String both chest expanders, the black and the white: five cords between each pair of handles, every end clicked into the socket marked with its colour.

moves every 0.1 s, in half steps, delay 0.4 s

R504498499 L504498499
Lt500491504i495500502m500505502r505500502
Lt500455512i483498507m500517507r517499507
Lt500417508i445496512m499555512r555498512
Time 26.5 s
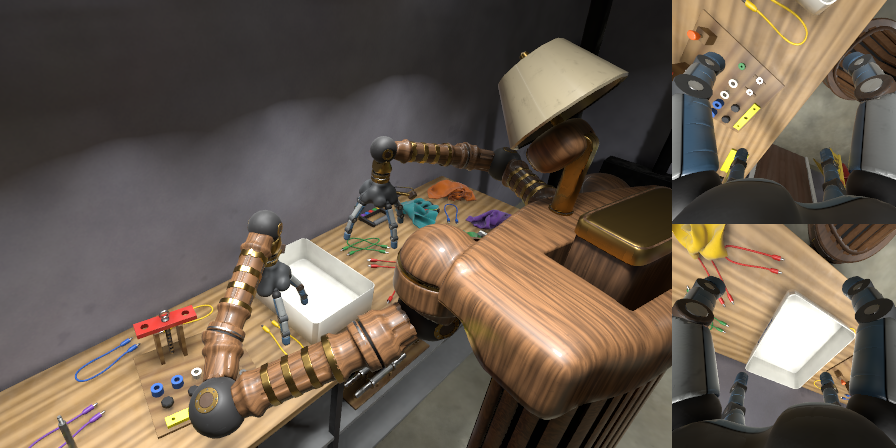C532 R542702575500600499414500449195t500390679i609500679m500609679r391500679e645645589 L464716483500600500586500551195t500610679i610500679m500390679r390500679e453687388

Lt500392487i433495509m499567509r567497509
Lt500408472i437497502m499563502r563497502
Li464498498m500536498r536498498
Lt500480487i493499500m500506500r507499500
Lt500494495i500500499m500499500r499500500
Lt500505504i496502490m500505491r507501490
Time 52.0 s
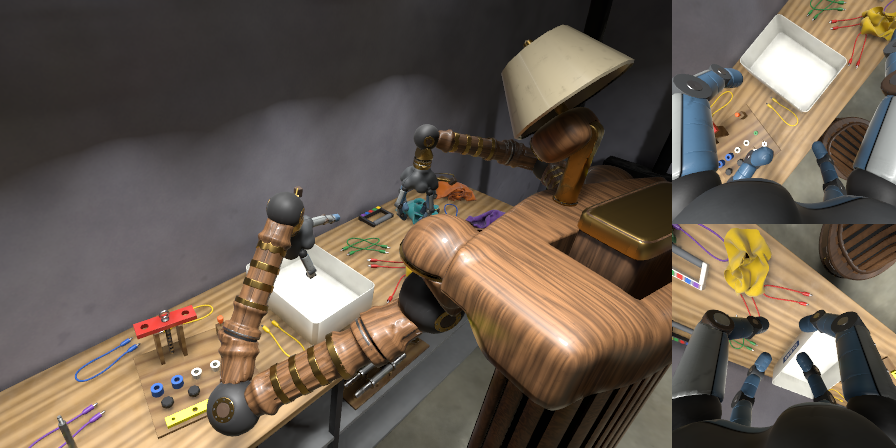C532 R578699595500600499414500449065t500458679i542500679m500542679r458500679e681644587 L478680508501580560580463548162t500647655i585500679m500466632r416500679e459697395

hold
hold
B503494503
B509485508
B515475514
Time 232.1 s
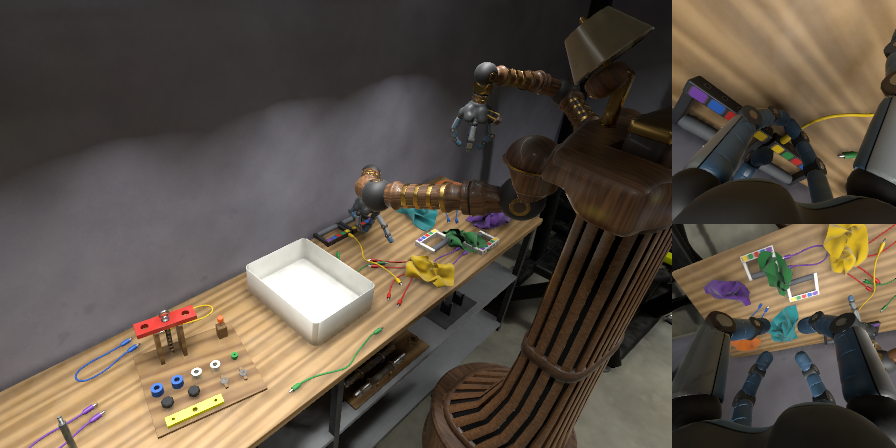C532 R642665680501600507404499528060t500460679i540500679m500539679r461500679e737616707 L547775681500600500571500430162t500648655i504502673m500466632r487500677e544674581

hold
L503488492
L507478481e491486493
L516476455495502497500
L524480428493502493500
L530484403491502491500e470498436
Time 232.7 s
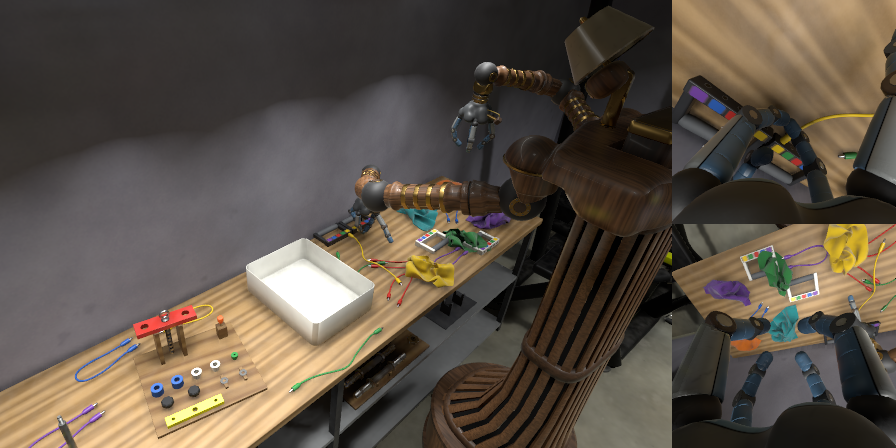C532 R642665679501600507404499528060t500460679i540500679m500539679r461500679e737616707 L547775681500600500571500430162t500648655i504502673m500466632r487500677e543674581

L536486388490504489500e469496428
L537492383488504490500e475504427
L537498383486502488500e479506428
L539500383486502488500e484506430
L538500385488504488500e488508431
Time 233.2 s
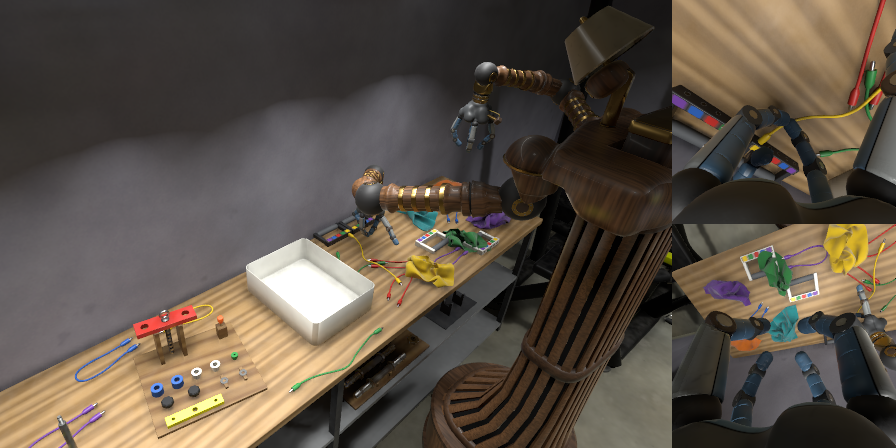C532 R642665679501600507404499528060t500460679i540500679m500539679r461500679e737616707 L552770666503600496570495429162t500648655i504502673m500466632r487500677e537671568

L535500396488504490500e491504439
L530502413489502492500e495506452
L521500438491500493500e498504470
L513500464
L508500483
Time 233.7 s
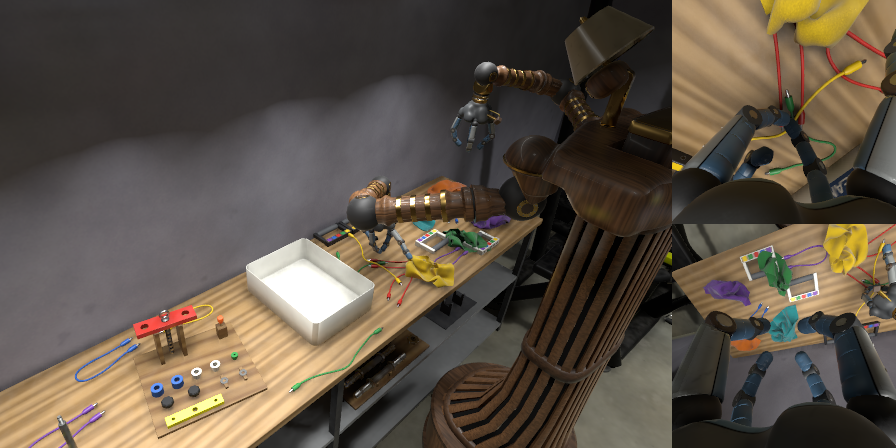C532 R642665679501600507404499528060t500460679i540500679m500539679r461500679e737616707 L562769634512598487567482428162t500648655i504502673m500466632r487500677e530671545

L503500493498502498500
hold
L502498500
hold
hold
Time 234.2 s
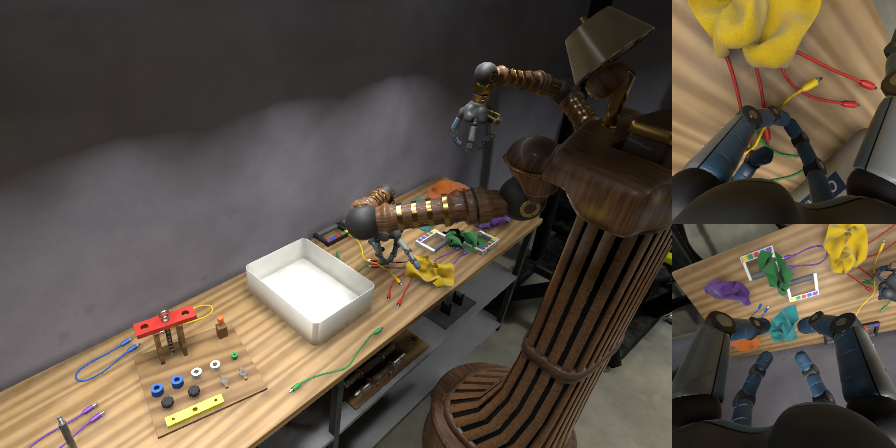C532 R642665679501600507404499528060t500460679i540500679m500539679r461500679e737616707 L567770619517597482565476428162t500648655i504502673m500466632r487500677e529672535

hold
Lt500483514i512498505r493500502
Lt500471520
Lt500470519i512498505
Lt500467515i508499503
Lt500466511
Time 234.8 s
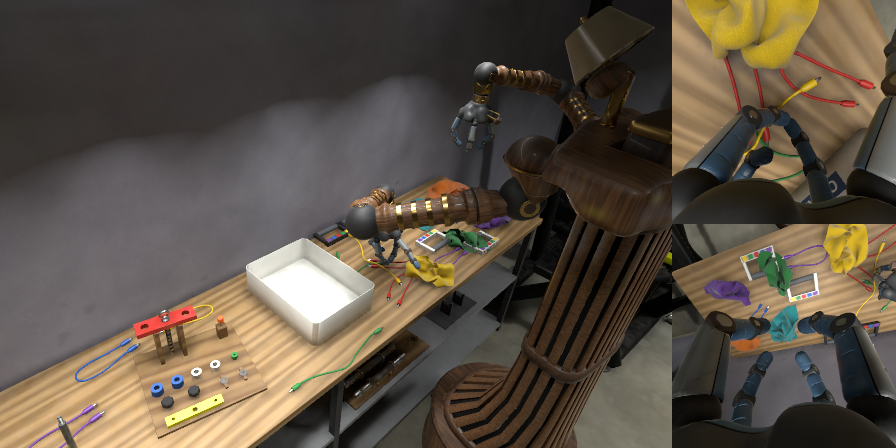C532 R642665679501600507404499528060t500460679i540500679m500539679r461500679e737616707 L567770619517597481564475428162t500647655i504502673m500466632r487500677e529672536

Lt500466508
Lt500474503
Lt500480500i501500500
Lt500484498
Lt500486497
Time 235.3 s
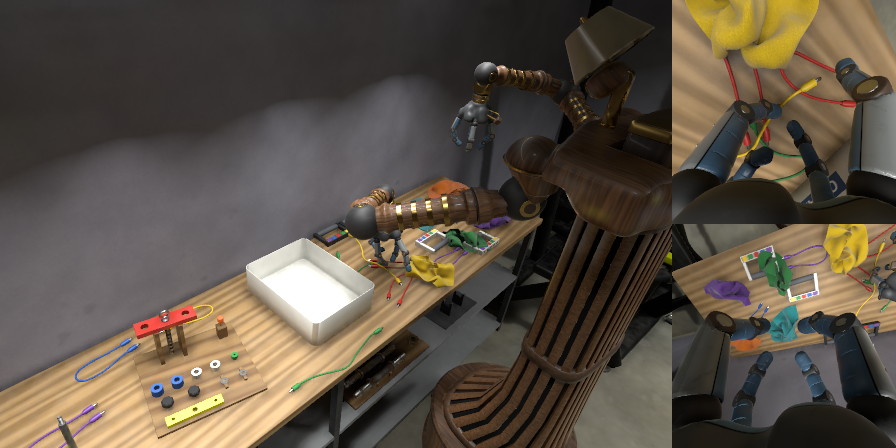C532 R642665679501600507404499528060t500460679i540500679m500539679r461500679e737616707 L567770619517597481564475428110t500595683i518500679m500466632r481500679e529672536

Lt500487496
Lt500489496
L502500500t500493497
L504508497
L505520493500498500500
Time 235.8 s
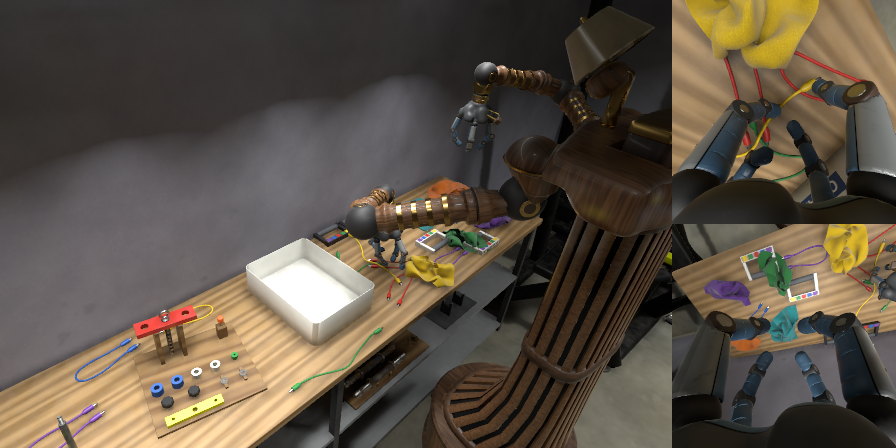C532 R642665679501600507404499528060t500460679i540500679m500539679r461500679e737616707 L567770619517597481564475428076t500562682i520500679m500466632r481500679e529672536

L505530491
L507538491
L505536495
L504530497e504510514
L502524498e504508514
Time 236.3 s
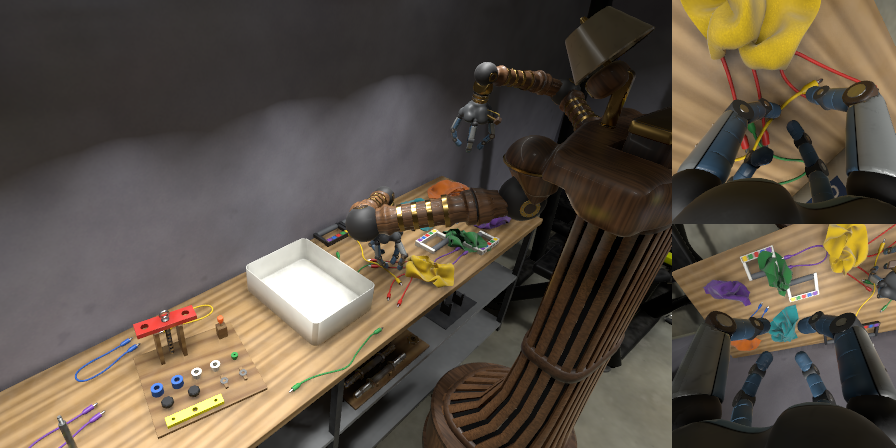C532 R642665679501600507404499528060t500460679i540500679m500539679r461500679e737616707 L568773618517597481565474428069t500555679i520500679m500466632r481500679e529673535

L500518498e505512509
L502510500500500500500e503508508
Li501499501r498498501e503508508
Li502497502r498497502
Li503496503r497496503
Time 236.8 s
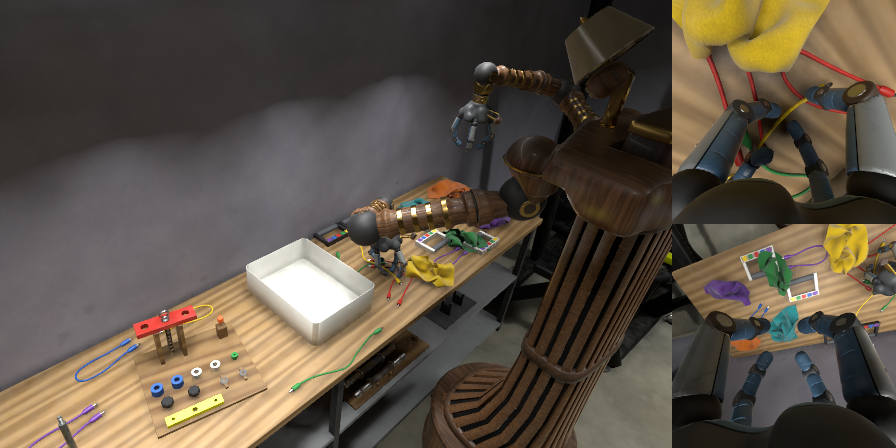C532 R642665679501600507404499528060t500460679i540500679m500539679r461500679e737616707 L568782618517597481565474429069t500555679i519500678m500466632r481501678e531678536

Li492497499r508496499
Li492496499r508495499
Li492495499r508494499
Li492496499r508495499
Li492496498r508495498
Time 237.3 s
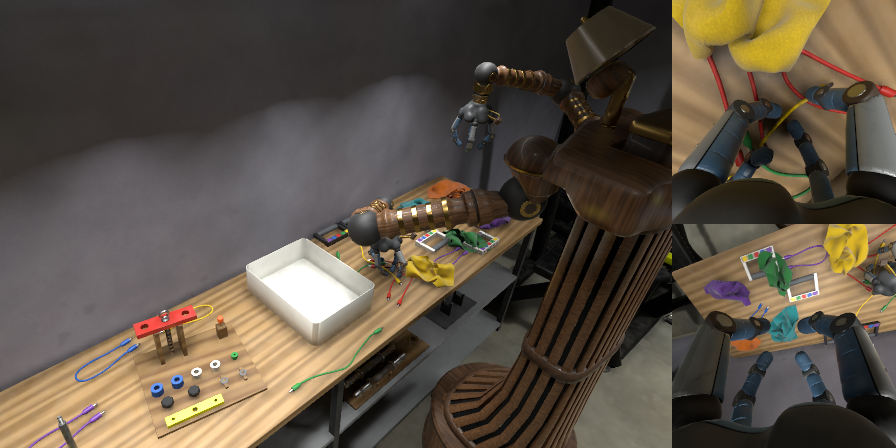C532 R642665679501600507404499528060t500460679i540500679m500539679r461500679e737616707 L568782618517597481565474429069t500555679i518501679m500466632r481501679e531678536

Li492497498r508496498
hold
hold
hold
hold
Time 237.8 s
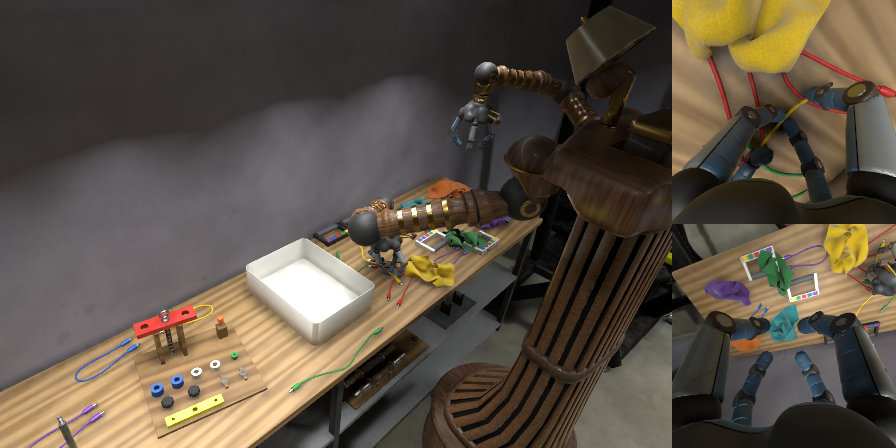C532 R642665679501600507404499528060t500460679i540500679m500539679r461500679e737616707 L568781618517597481565474429069t500555679i511499679m500466632r489499679e531678536

L495504497
L488500498
L468498501i499501499r501502499
L452498503i498503498r502504498
L448498504i498505498r503506497
L448498504i498501498r502502498
L448498504i499499499r502499499
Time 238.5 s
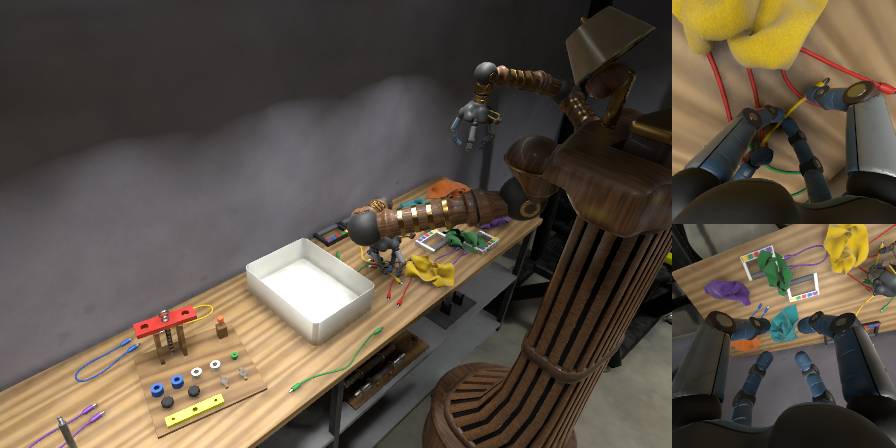C532 R642665679501600507404499528060t500460679i540500679m500539679r461500679e737616707 L566781618518597481565474428069t500555679i511498680m500466632r489498680e531678536

L450498503i499497500r502498500
L464500501e498492510
L478504501r501499500
Li498499499r501499499
L498502498i496497498r502497499
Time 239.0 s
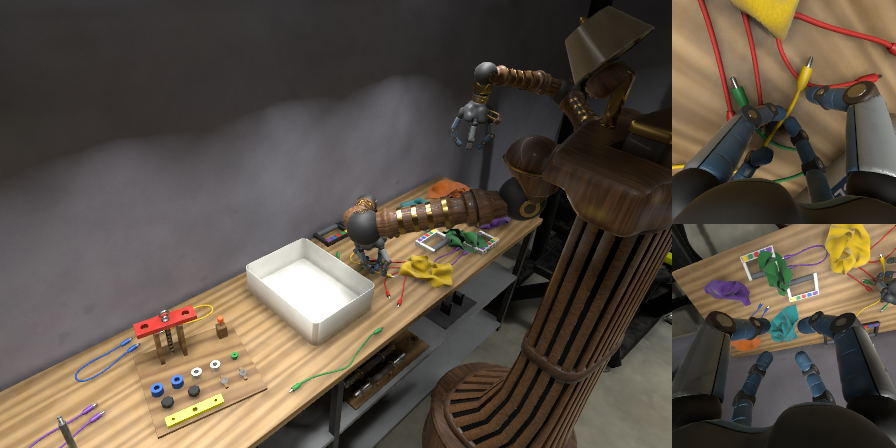C532 R642665679501600507404499528060t500460679i540500679m500539679r461500679e737616707 L551781619518596481565474429069t500555679i511502679m500466632r489501679e530676535

Li494495498r503496498
Li493494497r504495498
Li492493497r505494498
Li507495501r492496501
Li508497501r492498501
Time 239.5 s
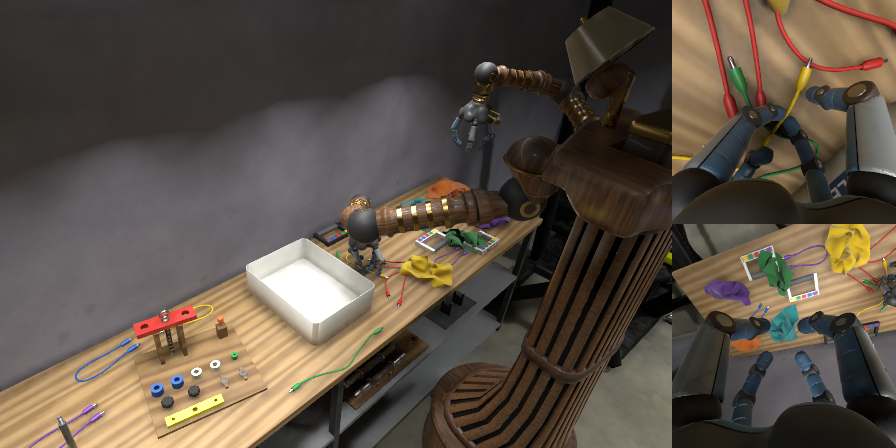C532 R642665679501600507404499528060t500460679i540500679m500539679r461500679e737616707 L547781620518597481565474429069t500555679i511501679m500466632r489501679e530675536

Li508500501r492500501
Li508503501r492503501
Li508505501r492505500
Li509507501r491506501
hold
